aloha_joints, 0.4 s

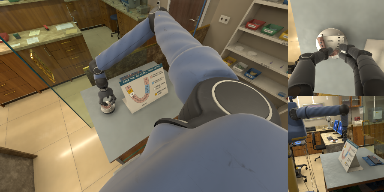R joints 92 41 -119 109 -59 -9 -104, 687 -218 965, 4 5 -100, -18 -98 -6, 17, tips 0 -21 177, 15 18 178, -15 19 178. Torso joints 923. Base. Head -45 52. Camera 111 -61 1732, 43 -43 -79, -71 -71 0
[1.600, 0.714, -2.081, 1.906, -1.036, -0.158, -1.811, 0.11, 0.000, -0.021, 0.177, 0.015, 0.018, 0.178, -0.015, 0.019, 0.178, 0.923, 0.000, 0.000, 0.000, -0.787, 0.906]

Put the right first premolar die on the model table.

[1.652, 0.740, -2.056, 1.916, -1.083, -0.109, -1.774, 0.11, 0.000, -0.021, 0.177, 0.015, 0.018, 0.177, -0.015, 0.019, 0.178, 0.926, 0.000, 0.000, 0.000, -0.786, 0.906]
